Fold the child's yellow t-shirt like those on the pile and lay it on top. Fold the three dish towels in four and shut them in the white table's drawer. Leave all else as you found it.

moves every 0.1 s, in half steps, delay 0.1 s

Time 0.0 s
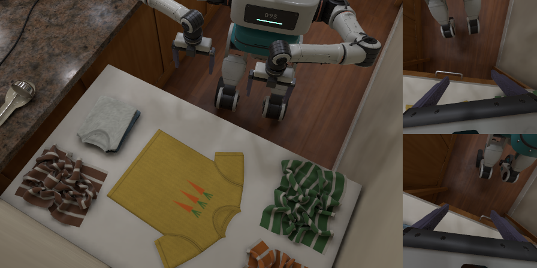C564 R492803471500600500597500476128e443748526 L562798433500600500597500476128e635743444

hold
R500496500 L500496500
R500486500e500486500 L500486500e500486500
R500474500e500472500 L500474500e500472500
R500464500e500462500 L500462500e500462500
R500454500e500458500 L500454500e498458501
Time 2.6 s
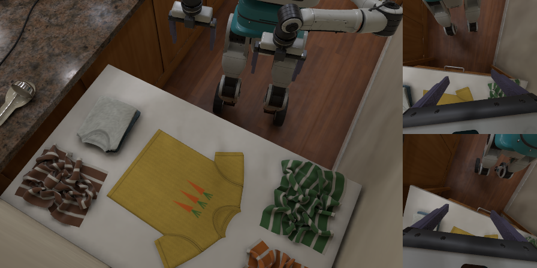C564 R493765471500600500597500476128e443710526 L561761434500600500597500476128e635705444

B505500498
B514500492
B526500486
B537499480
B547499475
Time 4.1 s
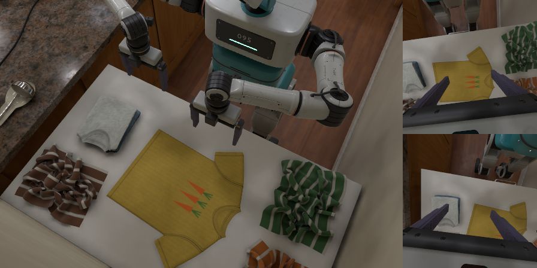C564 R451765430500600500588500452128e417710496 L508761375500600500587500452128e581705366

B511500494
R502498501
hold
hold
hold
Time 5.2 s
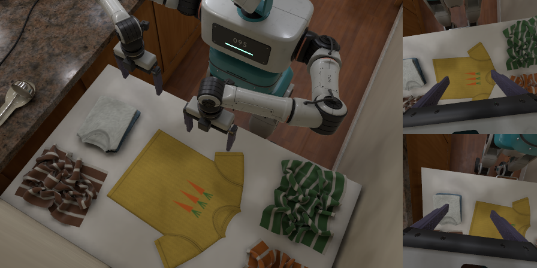C564 R449767427500600500585500447128e416710493 L506762372500600500589500454123e581707363

R502538466500530500500 L528542469500472500460
R502540464500534500460 L529546466500470500460
R500540465498534501460 L530546468500470500468
R500540466498532501460 L526546469500470500500
R501540468500532500460 L527544471500470500500
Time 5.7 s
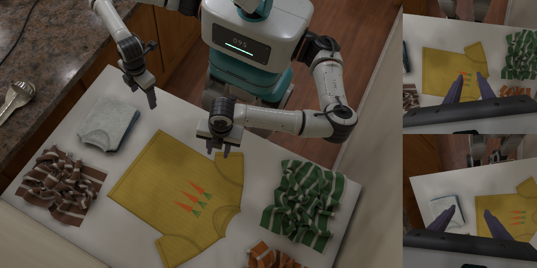C564 R449777418500600500565500424083e416712484 L514774364500600500598500480039e590713359

R500540471500534500468e503504474 L525544472500468500500
R500538471498534501500e503504476 L524544474500468500500
R500538473498532501500e503504476 L522542475500470500500
R501538475498532501500 L522542477500470500500
R501538477498534501500 L520542477500470500500
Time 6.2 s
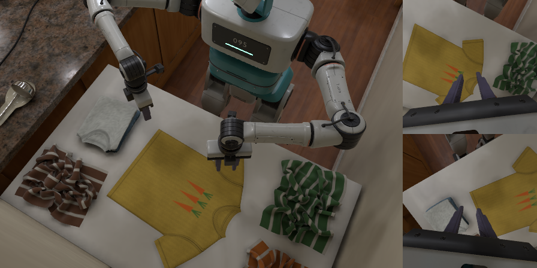C564 R449789410500600501537501407040e417713476 L521787356500600500599500510039e597718358

R501538477500534500500 L518542478500470500500
R500538479500532500500 L519540480500470500500
R500538479498532501500 L518540482500470500500
R501536481498534501500 L516540483500470500500
R499536484500534500500 L514540483500468500500e508510500
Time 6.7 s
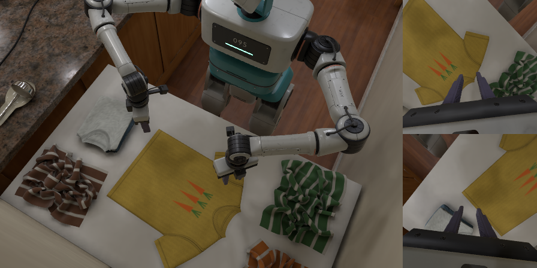C564 R449799403500600500505500400040e418717469 L526798350500600500592500539039e601724357

R500538485499532498500 L512540486500468500500
R502538487498532501500e504506486 L511538488498470501500
R501536489498532501500 L510538491498470499500
R499534490500532500500 L508538491500470500500
R500536492500534500500 L504538493500470500500
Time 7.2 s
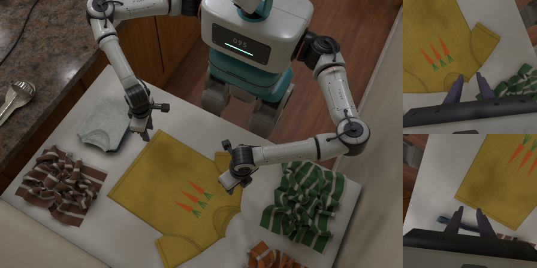C564 R449810400500600500473500404040e420720464 L529809347500600500576500565039e602728357

R500538494498534501500 L505538494500470500500
R501536496498532501500 L503538497500470500500
R501536498500530500500 L501538498500472500500
R500536500500518500500 L502538499500484500500
R498536501 L499534498
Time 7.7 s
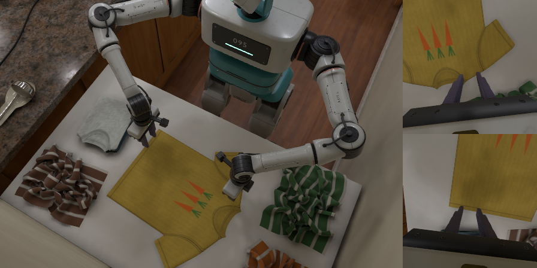C564 R450820398500600500446500416040e420725461 L530820346500600500556499583039e601733357

R500534500 L500534500
R500532500 L500532500
R500524500 L500526500
R502516499 L500516500
R500508500 L500508500
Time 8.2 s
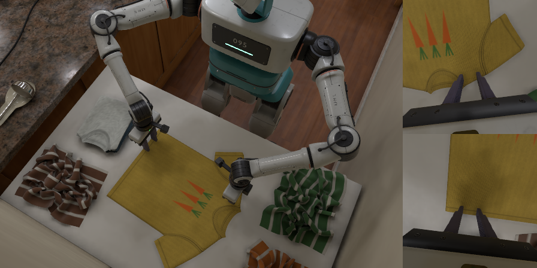C564 R450828398500600500445500416040e421729460 L530828345500600500555500583039e600736357

hold
hold
hold
R500502500
R500504500 L500502500
R500504500 L500504500
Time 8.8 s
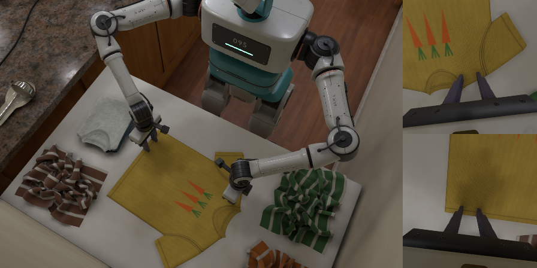C564 R449829398500600500445500416040e421730460 L530829345500600500555500583039e600737357

R500506500 L500506500
R500506500 L500506500
R500504500
R500506500
L500504500
hold
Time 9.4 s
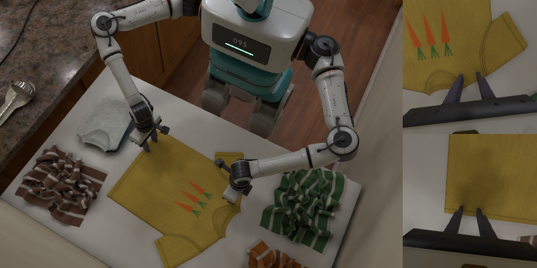C564 R449830398499600500445500416040e421730459 L530830345500600500555500583039e600737357

L500506500
hold
R500504500
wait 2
R500504500500500500497 L500504500500500500497
hold
R500506500 L500506500
hold
L501506502500500500497
R500504500499500498497
L502506499502500499497
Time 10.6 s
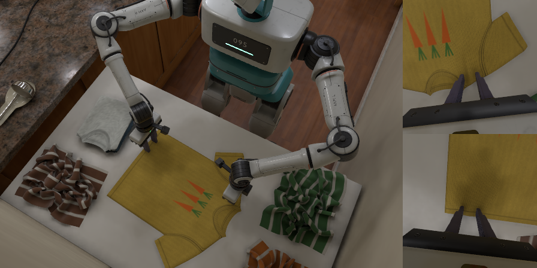C564 R449830398500600500445500416035e421730460 L530830345499600499555501583034e600737357

R500506500500500500497
L502506499499500498497
R501506502502500499497
L502506501500500500497
R500506500500500500497
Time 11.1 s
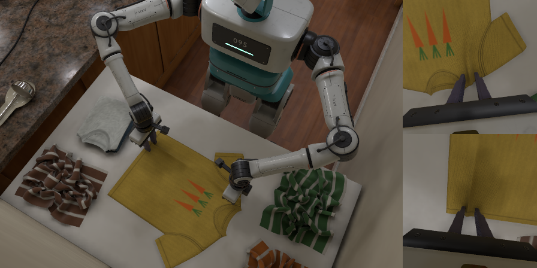C564 R449830398500600500445500416029e421730459 L530830346499600500555501583025e600737357

L502506499502498499497
R501506502500500500497 L502508499
L502508499499500498497
R500508500500500500497
L502506501499500498497
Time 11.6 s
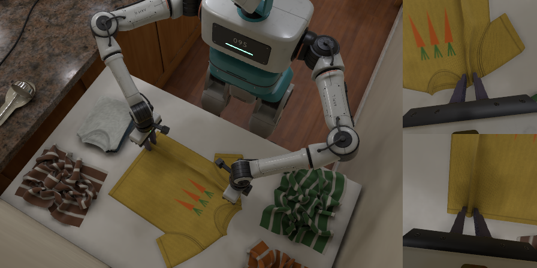C564 R450830398500600500445499416021e421730459 L530830345499600500555501584020e600737357

R501508502502500499497
L502508499502500499497
R501508502500500500497
L502508499500500500497
R498508501500500500497
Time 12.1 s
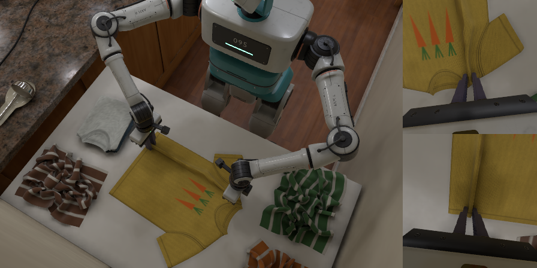C564 R450830398499600500445499416016e421730459 L530830345499600500555501584012e600737357

L502508499501500498497
R500508500501500498497
L502508499500500500497
R499508502500502500497 L502508501500500500500
L502510501
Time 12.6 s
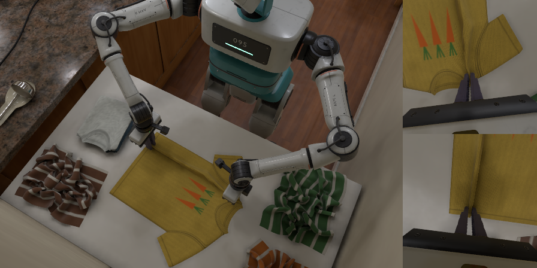C564 R450830398500600500445500416008e421730459 L530830345499600500555501584006e600737357

R499508502500500500497
L502508501501500498497
hold
R500506500 L502510499
hold
R498508501502500499507
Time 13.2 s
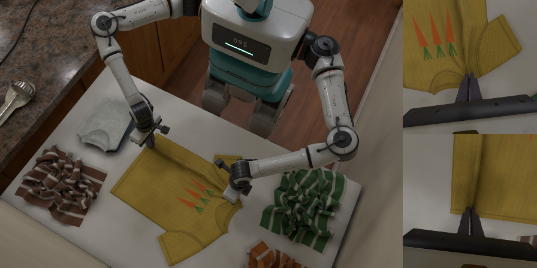C564 R450830398500600499445499417004e421730460 L530830345500600500555500584004e599737357

L502508501500500500507
hold
L502510499
hold
hold
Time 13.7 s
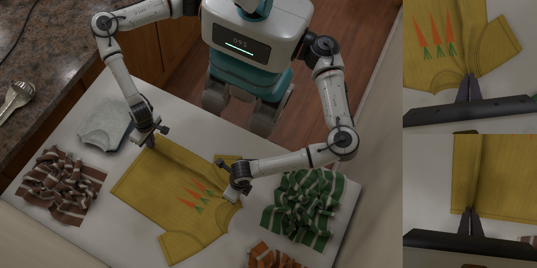C564 R450830398500600500445500416004e421730459 L530830345499600500555501584004e600737357

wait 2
R498492499500500500490 L501496498499500498490
R497476497 L501480496
R495458491 L498460492
R493446490 L495446491502500499500
R490442488 L494442487
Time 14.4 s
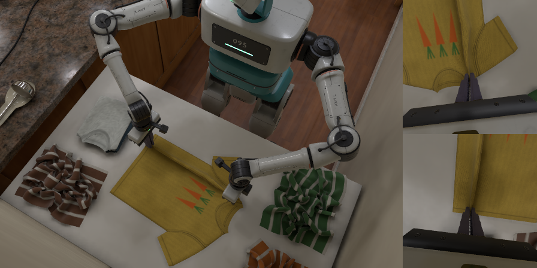C564 R449823397500600500445500416004e420727461 L529824344500600500555500584004e600734357

R490444486 L492444486
R489444485 L489444485499500498500
R488444483 L488446483
R488446483 L488446481
R488446481e510470491 L487446479
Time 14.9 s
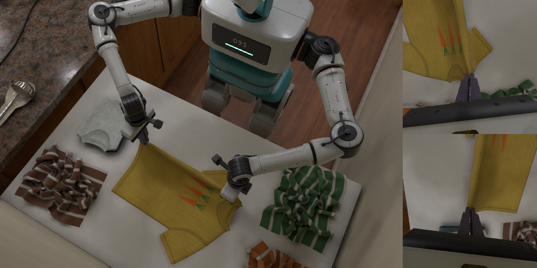C564 R446807393500600500445500416004e421721461 L527808340501600500555499584004e598728357

R487448477e511472488 L487446477
R486448475 L484448476
R484448476 L482448476
R482450476501500502500 L482450476
R488462481 L485462479
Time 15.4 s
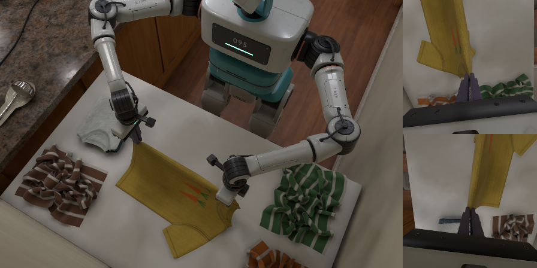C564 R442793386500600500445500416004e424714458 L522793334501600500555499584004e592722357

R492476486 L492476486
R496490493 L496488493
hold
R500500500
hold
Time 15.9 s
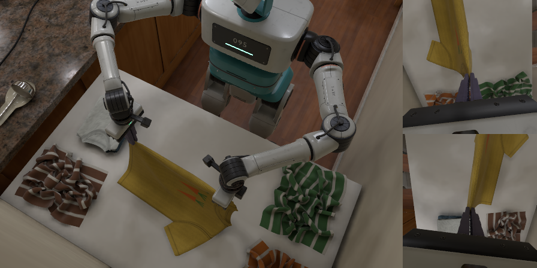C564 R440788384499600500445500416004e425713457 L520788331501600500555499583004e590720358

hold
hold
hold
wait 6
R504506507 L504506507498500501500
R511512515498500501500 L510512514
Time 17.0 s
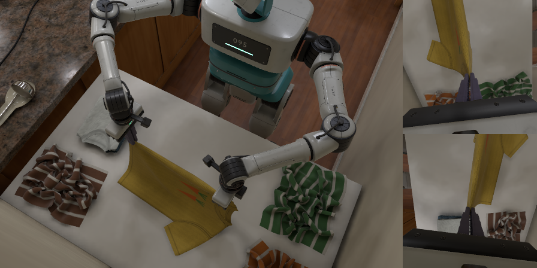C564 R440788384500600500445500416004e424713457 L521788331501600500555500584004e591721358

R516518524496500501500 L515518523497500503500
R517522528496500501500 L519522530
R519526530496500501500 L520524532497500503500e538502501
R518526532497500503500 L519526530497500503500e534498502
R520526532497500503500 L519526530497500503500e534504502
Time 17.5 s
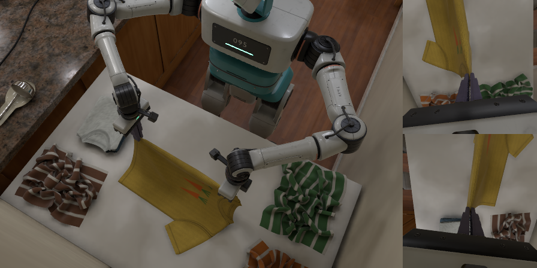C564 R445794391498600496445496417004e421715464 L525794338498600496555504583004e601721358

R519526530496500501500 L519524530497500503500
R517526530496500501500 L519526530497500503500
R519528528496500501500 L519528530497500503500
R519528528 L519526528
R519526528497500503500 L519526528497500503500
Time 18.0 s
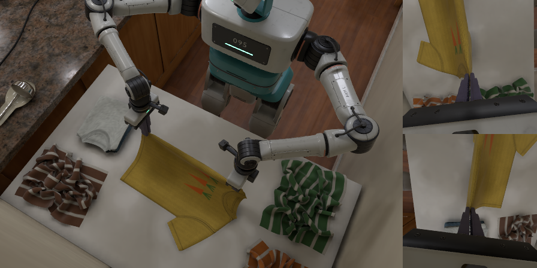C564 R450802399496600493445492417004e418717469 L531802347495600493555509583004e609724358

R517528528495500504500e494504514 L517528528495500504500
R517528530495500504500e495502512 L519530528495500504500
R517528528495500504500 L517530528495500504500
R518530526495500504500 L518530526495500504500
R518530526495500504500 L518530526495500504500
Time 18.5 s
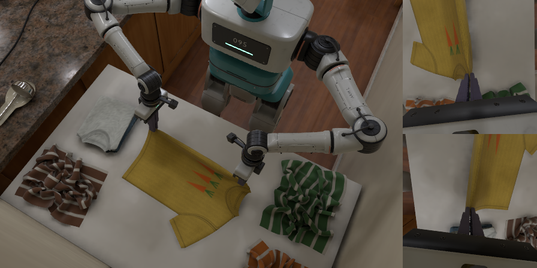C564 R455810407492599488446486417004e417719472 L536810354491599488554515583004e615727359

R517530528495500504500 L516530526495500504500
R517530528495500504500 L516530526494500502500
R516530526495500504500 L519530528494500502500
R516530526493500504500 L519528528493500504500
R519528528493500504500 L519528528493500504500
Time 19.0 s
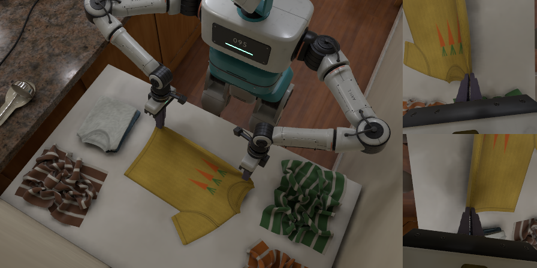C564 R460818414488598482446479418004e416724473 L541818362488598482554521582004e620732361

R519526530493500504500 L519528528493500504500
R517526530495500504500 L519528530495500504500
R517526530495500504500e502520493 L519526530495500504500e514514506
R519524530493500504500e503520489 L519524528493500504500e507512504
R515518523 L513518523495500504500e507516504
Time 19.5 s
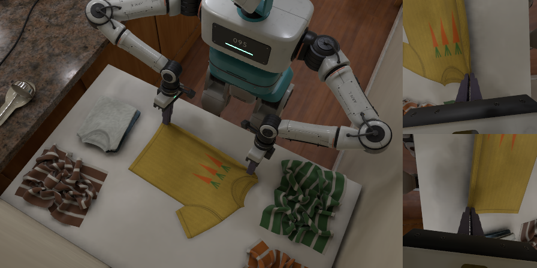C564 R465825423485596476447472420004e416730471 L546826370484596476553528580004e624737362

R510512514496500501500 L509510516e505510503
R506506507 L504504507498498501500
hold
L501502502500500500500
hold
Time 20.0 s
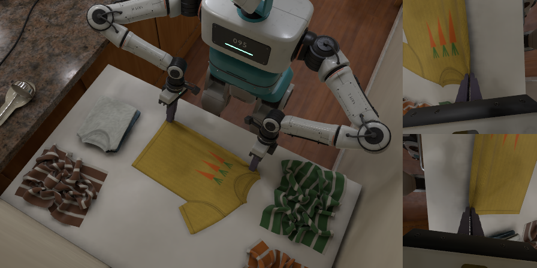C564 R468828426484595474448469421004e416732471 L548828373483595474552531580004e624738362

hold
R500500500500500500536 L499500498500500500536
hold
hold
hold
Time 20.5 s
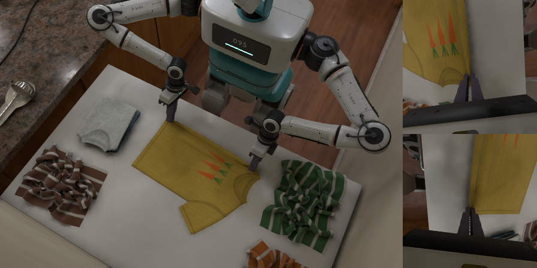C564 R468828425484595474447469421010e416732471 L548828373483595474552531580028e624738362

hold
hold
L501498502
R502492506 L504490505
R505482511 L507480510
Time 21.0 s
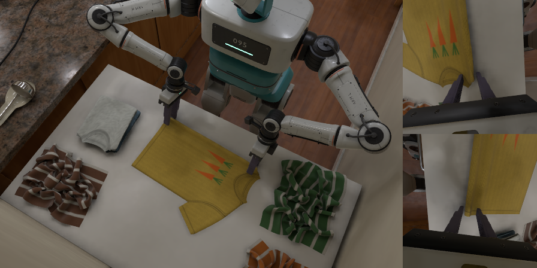C564 R468827426484595474448469421040e416732471 L548827373483595474552531580040e625738362

R504476507501500502500 L507470510
R503484503 L506464507
L503476503
R500500500 L501492502
hold
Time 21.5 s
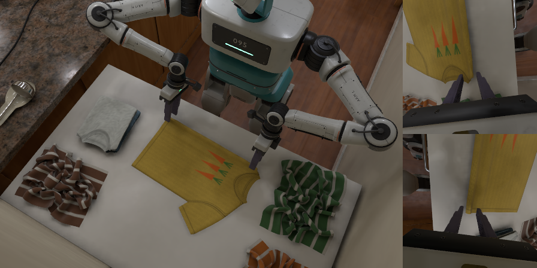C564 R468824427483595474448469421040e416730471 L549821375483595474552531580040e627735363

hold
R492484486505500496500 L491488484503500497500
R482470468510500493500 L481474466508500493500
R473462452514500490500 L472468450514500490500
R466462441515500489500 L465470440517502487500
R461476432515500489500e505474490 L457482434515502489500e451476482
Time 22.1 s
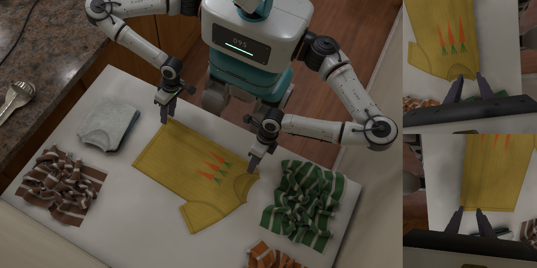C564 R464817419489598482446479418040e416722473 L545815366489598482554521582040e621730361

R457494427514500490500e510488472 L453498428514500492500
R452506423512500492500e513502461 L451510421512500492500
R449514421512500492500e517514451 L448518419513500494500
R454520430510500493500 L453524428513500494500
R464522444509498495500 L464528444511500495500
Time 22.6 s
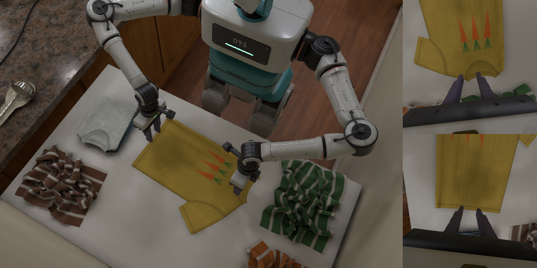C564 R451817398498600496445496417040e420723462 L531816346498600496555504583040e603730357

R475526466506498498500 L479530465505500496500
R487528483502500499500 L490532482
R493532492 L497534490
R496536495 L498536494
R497532497 L499530496
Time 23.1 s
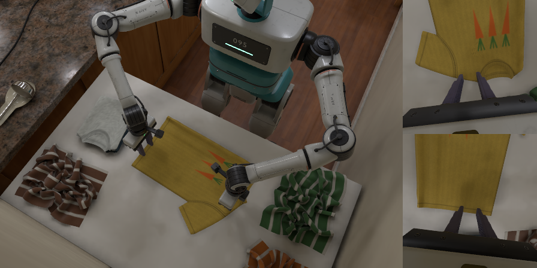C564 R446825391501600500445501416040e422729456 L526825339500600500555500583040e595736357

R499522498 L499520498
L499510498
R500502500
L500500500
hold
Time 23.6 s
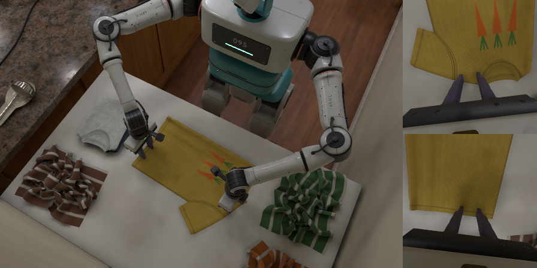C564 R446829391500600500445500416040e423731456 L526829338500600500555500583040e595738357

L500500500
R500502500 L500502500
R500506500 L500504500
R500508500 L500504500
R500506500 L500504500
hold
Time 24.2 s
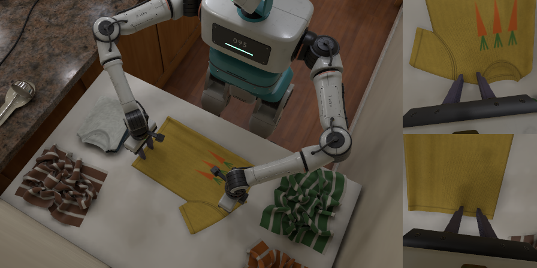C564 R446830391500600500445500416040e423731455 L526830338500600500555500583040e595738357

R500504500 L500504500
R500506500
L500504500
L500506500
hold
hold
R500506500500500500497 L500506500500500500497
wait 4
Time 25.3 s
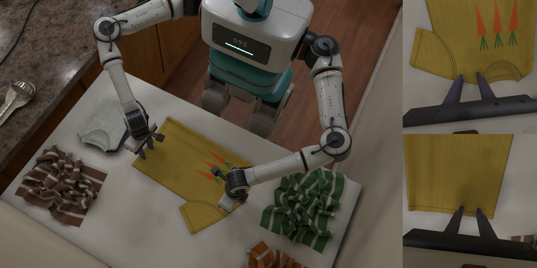C564 R446830391500600500445500416037e423731455 L526830338500600500555500583037e595738357

R500506500502500499497 L500506500500500500497
hold
R501506502500500500497 L500506500500500500497
R501508502
R501508502500500500497 L500506500501500498497
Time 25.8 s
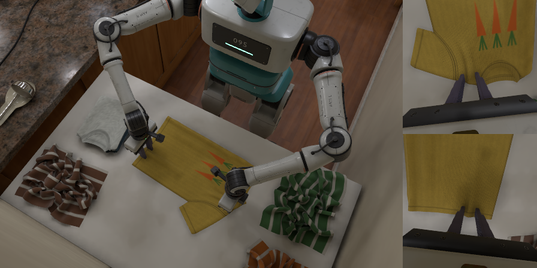C564 R446830391500600500445500416031e423731455 L526830338500600500555500583031e595738357

hold
R499506502502500499497 L500506500500500500497
hold
R500508500500500500497 L502508501500500500497
hold
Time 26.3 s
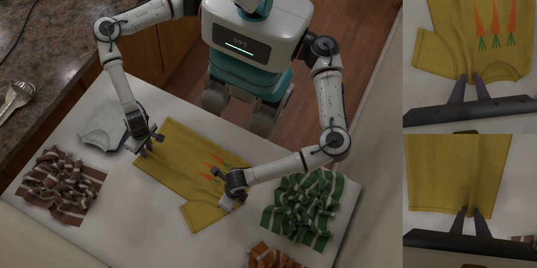C564 R446830391500600500445500416023e423731455 L526830338500600500555500583023e595738357

R501508502500500500497 L502506501500500500497
hold
R499508502502500499497 L500508500502500499497
hold
R499508502500500500497 L502508499499500498497
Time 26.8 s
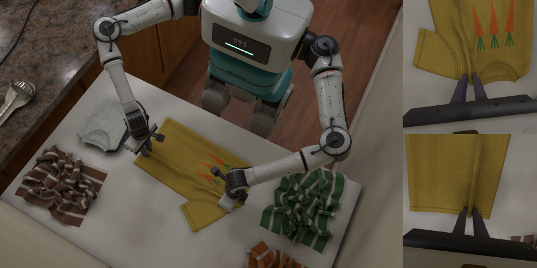C564 R446830391500600500445500416018e423731455 L526830338500600500555500583018e595738357

hold
R499508502502500499497 L502506499500500500497
hold
R500508500502500499497 L500508500500500500497
hold
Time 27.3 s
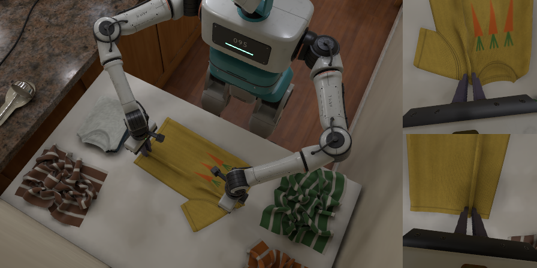C564 R446830391500600500445500416010e423731455 L526830338500600500555500583011e595738357

R501508502500500500497 L502508499499500498497
hold
L502508499502500499497
hold
R499508502502500499497
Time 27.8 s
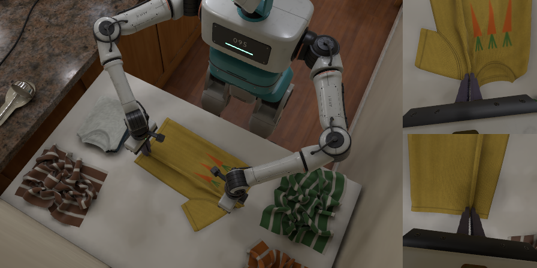C564 R446830391500600500445500416006e423731455 L526830338500600500555500583004e595738357

hold
R498508501500500500500
L502510499499500498507
hold
R498508501502500499507
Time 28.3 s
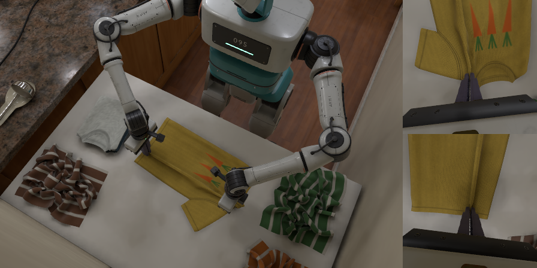C564 R446830391500600500445500416004e423731455 L526830338500600500555500583004e594738357

hold
R498508501500500500500
hold
hold
R501496504500500500490 L502498501500500500490
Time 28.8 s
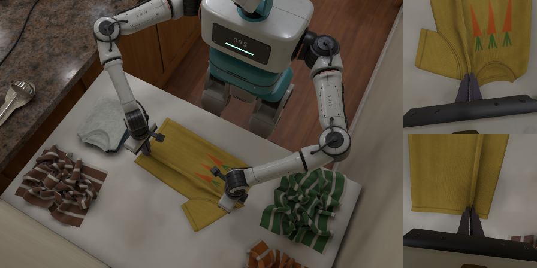C564 R446830391500600500445500416004e423732455 L526830338500600500555500583004e594738357

R502482506 L504484505
R502466508 L506466507500498500500
R505454511 L507452510
R506450513 L508452512
R507454515 L510454512
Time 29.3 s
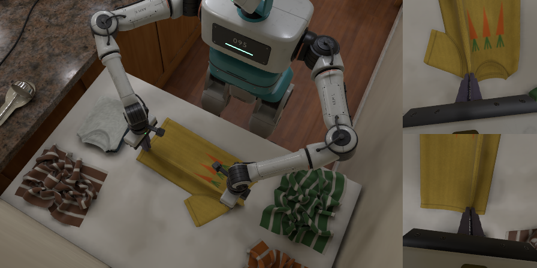C564 R447821393500600499445499416004e421726459 L528821341500600500555501584003e599733357

R509456516 L513456515
R512456517 L512456519
R513456521 L513456521
R515458523 L513458523
R516460524 L516460524
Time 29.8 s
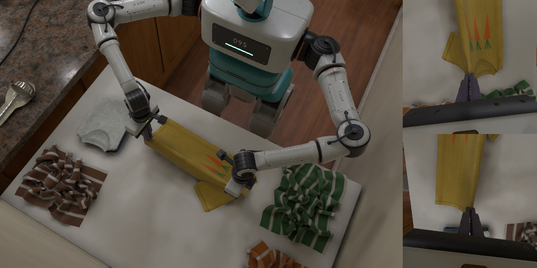C564 R450808399500600499445499416004e419721465 L531808346500600500555501584003e605728357

R517464528e499472517 L518464526
R519466530502500499500e499474517 L519466528
R519468530 L520468532
R521470533 L521470533
R523472535 L523472535
